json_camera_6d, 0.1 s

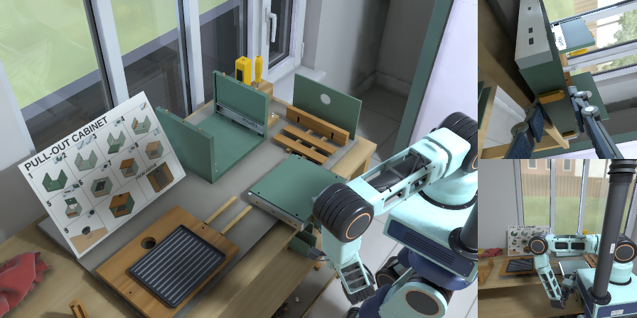R 230 145 1422, -24 -64 73, -2 -75 -66, 36. Base. Camera 1119, 0 -73 -68
{"arm": {"position": [0.230, 0.145, 1.422], "rotation": [-0.969, 0.174, -0.173, -0.017, -0.751, -0.660], "gripper": 0.036}, "base": [0.000, 0.000, 0.000]}

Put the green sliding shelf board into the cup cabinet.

{"arm": {"position": [0.220, 0.124, 1.416], "rotation": [-0.973, 0.155, -0.172, 0.005, -0.731, -0.682], "gripper": 0.026}, "base": [0.000, 0.000, 0.000]}
